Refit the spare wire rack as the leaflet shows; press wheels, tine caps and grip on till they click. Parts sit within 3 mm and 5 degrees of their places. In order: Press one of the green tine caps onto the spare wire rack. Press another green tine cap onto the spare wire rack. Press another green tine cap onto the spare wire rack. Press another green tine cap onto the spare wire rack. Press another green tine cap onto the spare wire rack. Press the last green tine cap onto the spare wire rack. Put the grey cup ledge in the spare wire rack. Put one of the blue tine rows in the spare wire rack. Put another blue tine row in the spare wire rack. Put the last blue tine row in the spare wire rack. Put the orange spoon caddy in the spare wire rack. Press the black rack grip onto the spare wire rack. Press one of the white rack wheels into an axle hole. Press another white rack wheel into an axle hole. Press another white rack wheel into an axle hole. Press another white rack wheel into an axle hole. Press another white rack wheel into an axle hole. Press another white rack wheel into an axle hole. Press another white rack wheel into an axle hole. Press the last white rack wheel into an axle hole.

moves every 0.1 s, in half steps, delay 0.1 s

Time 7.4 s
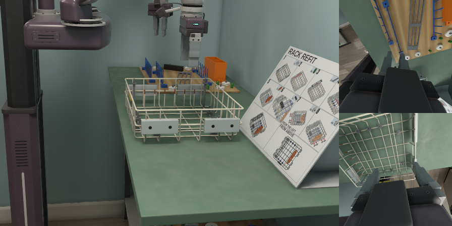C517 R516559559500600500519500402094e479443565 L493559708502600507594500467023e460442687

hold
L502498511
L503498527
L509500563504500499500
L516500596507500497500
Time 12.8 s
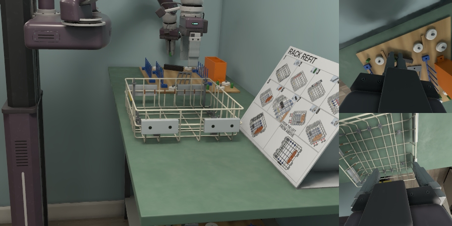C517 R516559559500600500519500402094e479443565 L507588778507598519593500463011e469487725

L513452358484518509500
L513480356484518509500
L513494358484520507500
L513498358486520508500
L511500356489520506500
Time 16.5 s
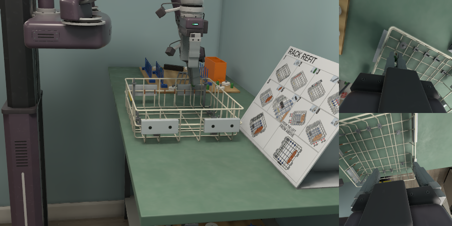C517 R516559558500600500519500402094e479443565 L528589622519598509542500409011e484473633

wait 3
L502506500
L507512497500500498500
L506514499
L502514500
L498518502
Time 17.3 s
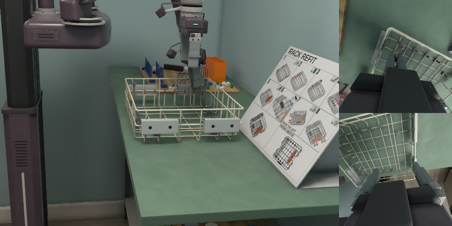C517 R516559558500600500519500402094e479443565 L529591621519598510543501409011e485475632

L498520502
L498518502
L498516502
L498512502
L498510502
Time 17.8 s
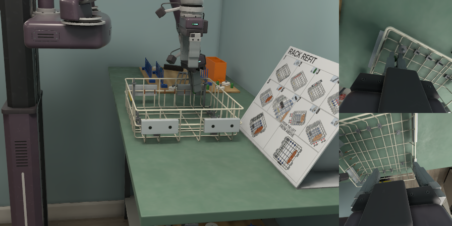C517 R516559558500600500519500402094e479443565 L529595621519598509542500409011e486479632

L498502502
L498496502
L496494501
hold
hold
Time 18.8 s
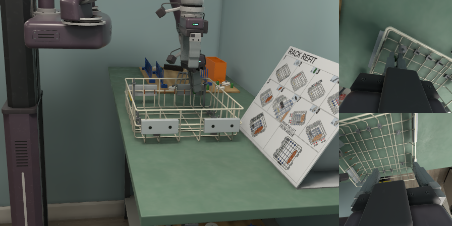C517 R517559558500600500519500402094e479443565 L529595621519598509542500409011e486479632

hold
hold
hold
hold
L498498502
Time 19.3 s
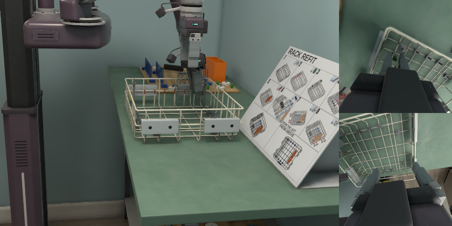C517 R516559558500600500519500402094e479443565 L529594621519598509542500409022e486478632

hold
hold
hold
L498482502
L497462504
L493434515500498500500
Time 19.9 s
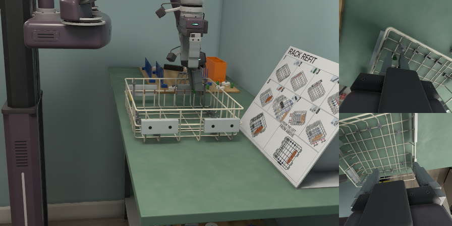C517 R516559558500600500519500402094e479443565 L529592621519598509542500409022e486477632

L486420534499494504500
L474438569497490508500
L464470601494484511500
L458490623494482513500
L455498630494480513500
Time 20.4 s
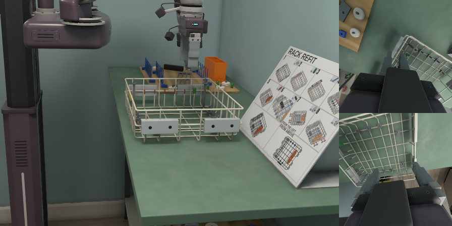C517 R516559558500600500519500402094e479443565 L524579637514599507550500413022e482463642

L454498634494480513500
L454498634494480511500
L453500632494480511500
L453500632494480509500
L455500632497480508500
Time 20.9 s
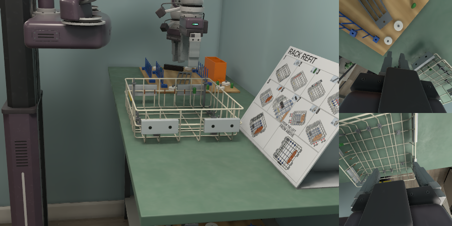C517 R516559558500600500519500402094e479443565 L512579672503600502564499423022e482458666

L456500634499480504500
L456498634502480502500
L456498634502482500500
L456498634502482500500
L456500634502480500500
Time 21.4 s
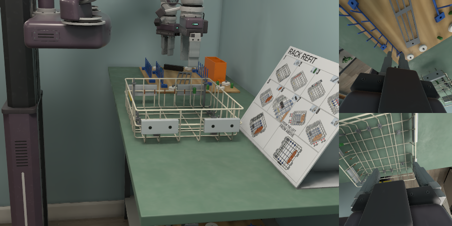C517 R516559559500600500519500402094e479443565 L501579706501600499576499435022e476458691

L458500633504480501500
L458500633504480501500
L458498635502480500500
L456498634502480500500
L456500632502480502500
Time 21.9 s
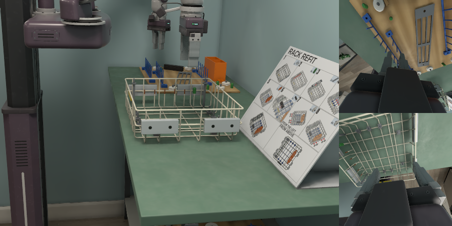C517 R516559559500600500519500402094e479443565 L490578741501600500587499450022e465462711

L459502631504482503500
L460508627504482501500
L462520613502484500500
L472544580502488500500
L484560546
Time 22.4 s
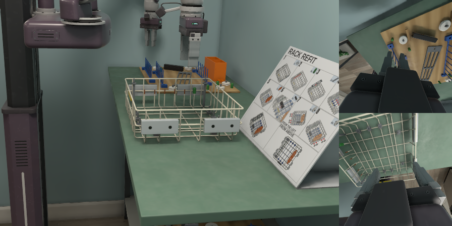C517 R516559559500600500519500402094e479443565 L480582773500600499593500464022e456474728

L493546519504496501500
L497522504
hold
hold
hold
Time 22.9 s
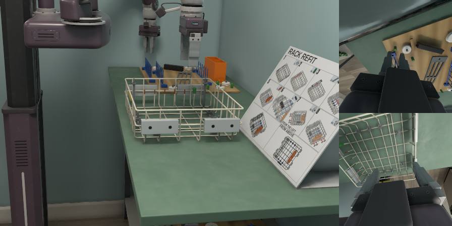C517 R516559559500600500519500402094e479443565 L478590777499600501594501467022e456484732

hold
hold
hold
L499498496
hold
L499496496
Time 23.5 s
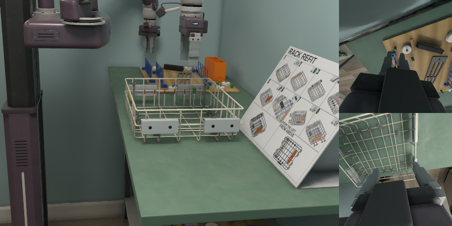C517 R516559559500600500519500402094e479443565 L478590777499600501594501467022e456484732

hold
hold
hold
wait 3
L498512498
L498530498500502498500
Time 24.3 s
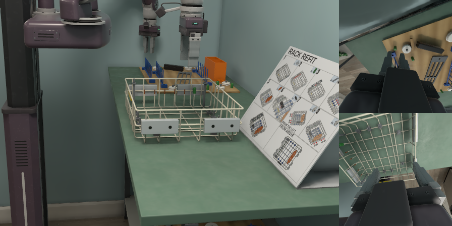C517 R516559559500600500519500402094e479443565 L478590777499600501594501467022e456484732

L498556498
L498572500
L498568498500500500500
L498546498
L498522498
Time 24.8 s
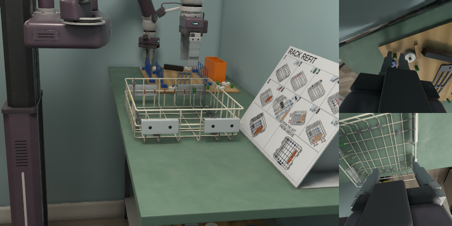C517 R516559559500600500519500402094e479443565 L478606777499600500594501466022e457496734

hold
hold
hold
L498498498
L498498498500500500478
hold
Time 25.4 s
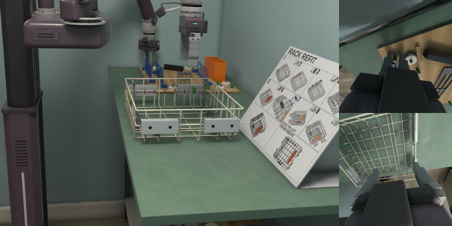C517 R516559559500600500519500402094e479443565 L478608777500600501594501466022e457499734

hold
hold
hold
hold
L498486498
L499468496
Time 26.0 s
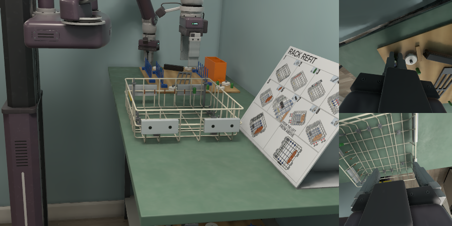C517 R516559559500600500519500402094e479443565 L478608776500600500594501466011e457499734

L503430484500502500500
L506398467500508500500
L514380429500516500500
L525384395498524500500
L530414373498528502500
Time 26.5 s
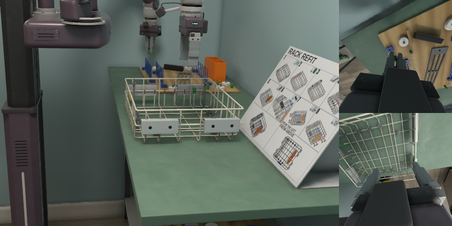C517 R516559559500600500519500402094e479443565 L481586767501600502591500458011e457478728

L532450363496532501500
Re498500500 L532480363496532501500e536448435
L532494363498532502500
L530500365498532500500
L530500361498532500500
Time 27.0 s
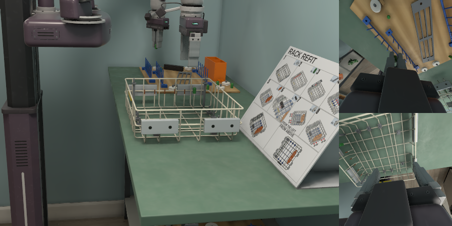C517 R516559559500600500519500402094e479443565 L490576732500600502576501435011e465459709

L530498361498532500500
L532498363498532500500
L532500363496534499500
L532500363496534499500
L532498363498532500500
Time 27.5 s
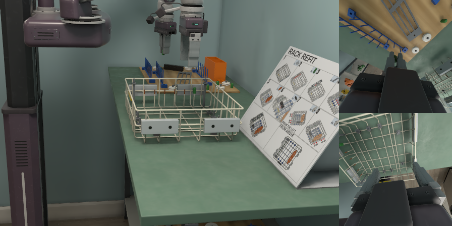C517 R516559559500600500519500402094e479443565 L500576697500600502553501415011e474455688

L530498363498532500500
L530500363496532499500
L532500363496532499500
L534500364498532500500
L532500363498534500500
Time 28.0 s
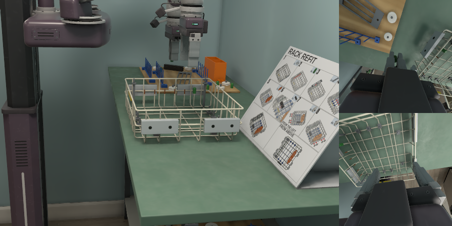C517 R516559558500600500519500402094e479443565 L509576662501600502527501404011e480455664

L530500365496534499500
L532500365496532499500
L530512373498530500500
L526528385498528500500
L518550418498520500500
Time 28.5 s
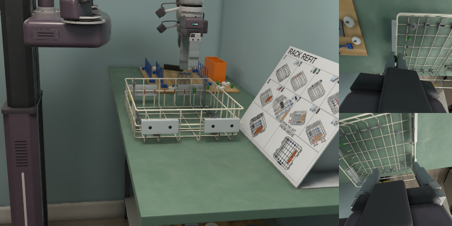C517 R516559558500600500519500402094e479443565 L518578628501600502499502400011e481461642

L510562455496510499500
L503548482496504499500
L499522496
hold
hold
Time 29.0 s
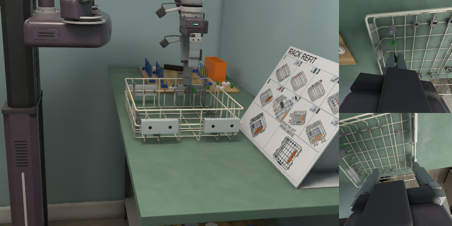C517 R516559558500600500519500402094e479443565 L520589619500600500492500400011e485473635

hold
hold
L500500502
hold
hold
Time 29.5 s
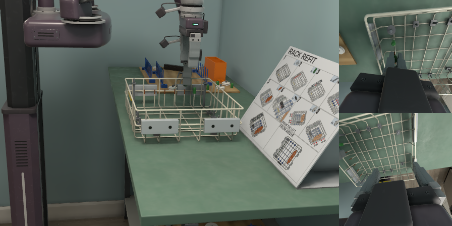C517 R516559558500600500519500402094e479443565 L520589619501600500492500400011e485473634

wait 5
L497498504
L497498506
hold
hold
hold
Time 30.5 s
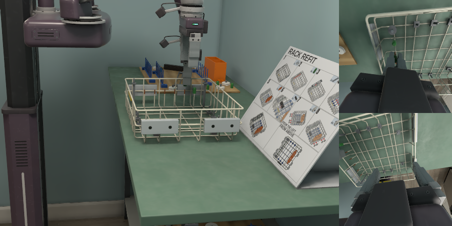C517 R516559558500600500519500402094e479443565 L520589619501600500492500400011e485473635

Re492508501 L496506501500502498500
L495514503
L495516503
L498516502
L498520502
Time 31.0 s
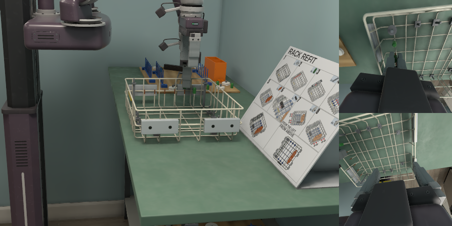C517 R516559558500600500519500402094e478444565 L520592619501600500491500400011e485475635

L498520502
L497520504
L497516504
L495510503
hold
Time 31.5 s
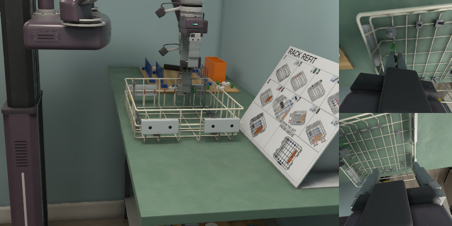C517 R516559558500600500519500402094e478444565 L520596619501600500491500400011e487479634

L495502503502500500500
L495494503
L495492503
hold
hold
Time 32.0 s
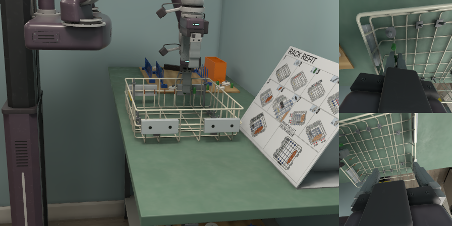C517 R517559558499600500519500402094e478444565 L520596619501600501491501400011e486478634

hold
hold
hold
hold
L500492502500500498511
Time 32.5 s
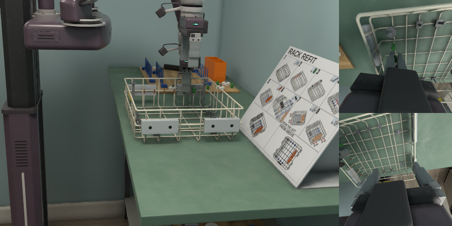C517 R516559558500600500519500402094e478444565 L520596619501600501491501400011e486478634

hold
L495496503
hold
hold
hold
hold
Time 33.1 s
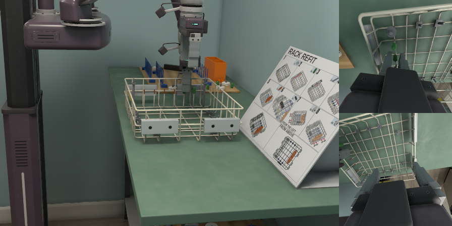C517 R516559558500600500519500402094e478444565 L520595619502600501491501400022e486478634

hold
L498482502
L498462502
L497434506500498500500
L495420519500496502500
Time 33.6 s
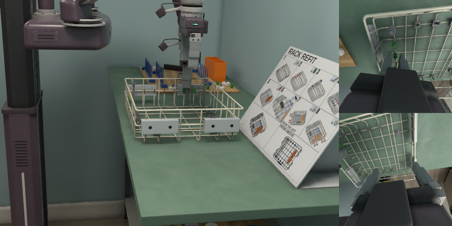C517 R516559558500600500519500402094e478444565 L520590619502600501491501400022e485475634

L489438551500490502500
L485470585500482500500
L480490614500476500500
L477496632500472502500
L474500640502472502500
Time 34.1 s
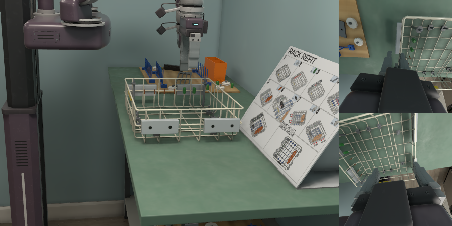C517 R516559558500600500519500402094e478444565 L517579639502600500506500400022e481462646

L474500638502472500500
L474498638502470500500
L474498640502470500500
L476500640502470500500
L476500640502470502500
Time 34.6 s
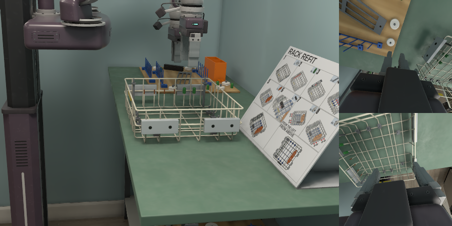C517 R516559558500600500519500402094e478444565 L510579674501600500531499405022e480459669

L476500638504470503500
L474500638504472501500
L476500638502472500500
L476498638502470500500
L476498638504470501500
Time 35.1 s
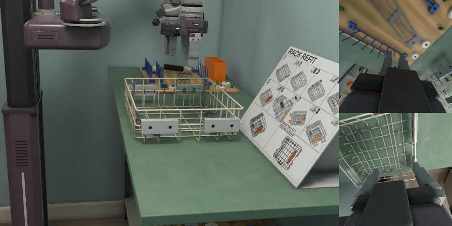C517 R516559559500600500519500402094e478444565 L504579710500600500555499416022e475460692

L476500638504470501500
L476500638502470500500
L474500638502472500500
L475506630502474500500
L479518618502476500500
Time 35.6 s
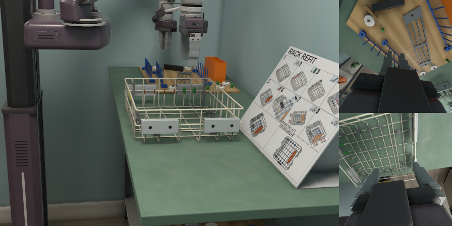C517 R516559559500600500519500402094e478444565 L498579746500600500575500434022e468467712

L484542582504482501500
L490560547504490501500
L495546517
L497522506502498500500
L498504500
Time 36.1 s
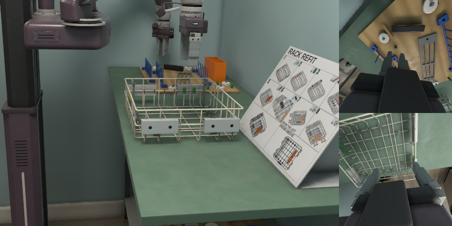C517 R516559559500600500519500402094e478444565 L495590761499600500582501442022e466481723

hold
hold
hold
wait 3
L499496496
hold
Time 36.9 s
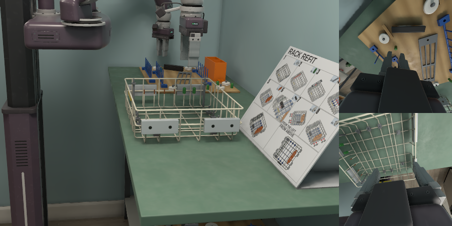C517 R516559559500600500519500402094e478444565 L495590761499600501582501443022e466482723

hold
L498498498
hold
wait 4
L498512500500498498500
L500528500
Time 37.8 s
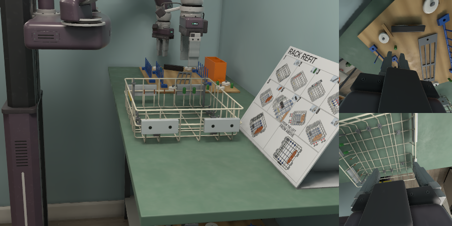C517 R516559559500600500519500402094e478444565 L495590761499600501582501443022e466482723

L498556500
L498574498
L498566498
L498546498
L498522498
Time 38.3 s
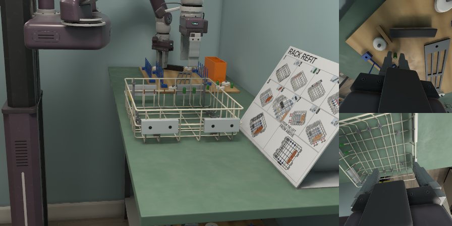C517 R516559559500600500519500402094e478444565 L495606761499600500582501443022e468494725

hold
hold
hold
hold
L498498498500500500478
hold
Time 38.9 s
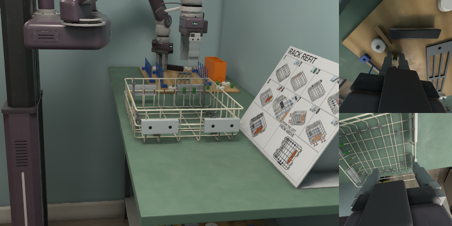C517 R516559559500600500519500402094e478444565 L495608761500600501582501443022e468496726

hold
hold
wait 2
L500486488500502498500
L501468472500506498500
L505432436500512500500
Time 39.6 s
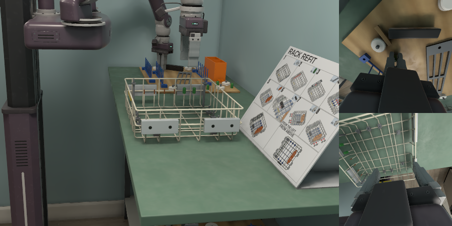C517 R516559559500600500519500402094e478444565 L496607760500600501582500443011e468495725

L507398400500520502500
L510380374500526502500
L510384364498528502500
L510414360496530501500
L510452360496530501500
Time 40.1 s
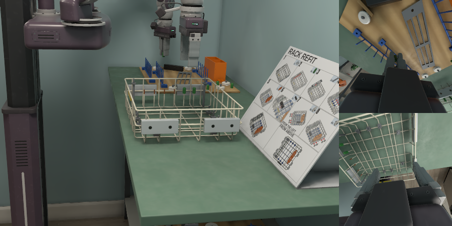C517 R516559559500600500519500402094e478444565 L499583735501600503570501429011e470467708

L512480362498528502500
Re498500500 L512494362498528502500e526474423
L510498362496530501500
L510498362496530499500
L510500360498530500500
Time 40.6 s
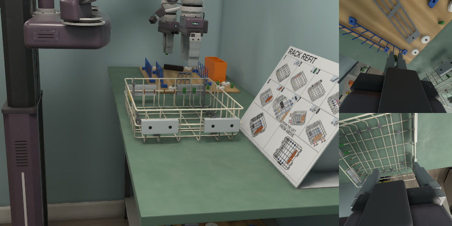C517 R516559559500600500519500402094e478444565 L502576699500600502549501413011e474456686

L510500360498528500500
L510498360498528500500
L512498362496530499500
L512500362496530499500
L510500362496528499500
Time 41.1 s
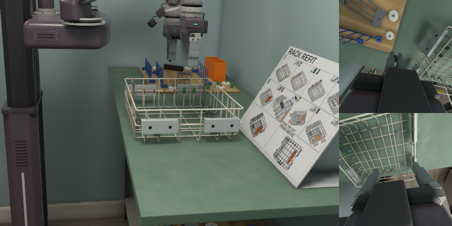C517 R516559558500600500519500402094e478444565 L506576663501600502525502403011e477455662

L512498362498530500500
L512502364498530502500
L510518374498526500500
L506538394496522499500
L504554430496516499500
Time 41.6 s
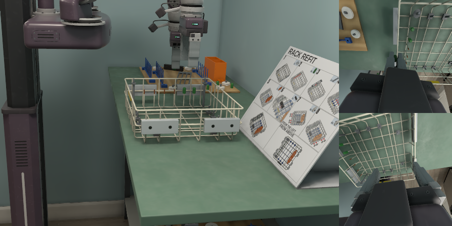C517 R516559558500600500519500402094e478444565 L510578628501600502500502400011e477460640

L502558464
L500540488
hold
hold
L498500502
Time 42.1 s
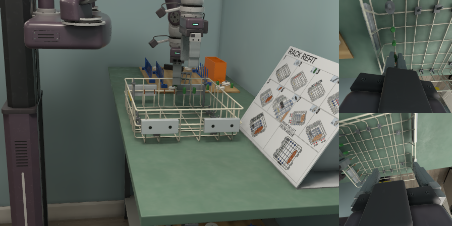C517 R517559558500600500519500402094e478444565 L511589617501600500493500400011e481470633

L498500502500502500500
hold
hold
hold
hold
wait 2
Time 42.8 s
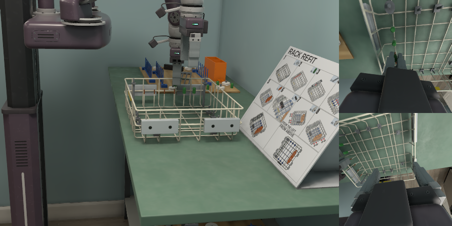C517 R516559558500600500519500402094e478444565 L511589618501600500492500400011e481470633

L497498504
hold
hold
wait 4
L498506502
L496514499500498502500
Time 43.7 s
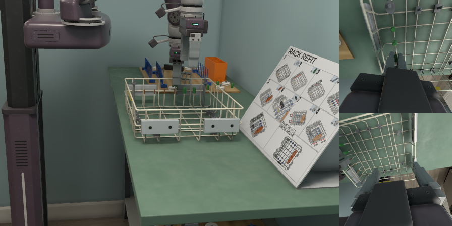C517 R516559558500600500519500402094e478444565 L511589618501600500492500400011e481470633

L496518499
L498518502500500500500
L498518502
L498518502
L498518502
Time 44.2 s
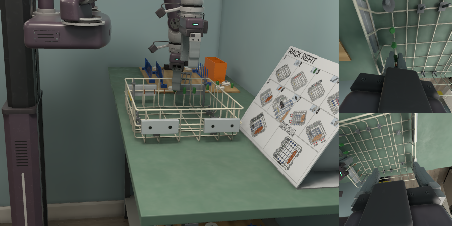C517 R516559558500600500519500402094e478444565 L511594618500600500492500400011e482474632

L498518502
L498514502
L498510502
L498504502
L498496502
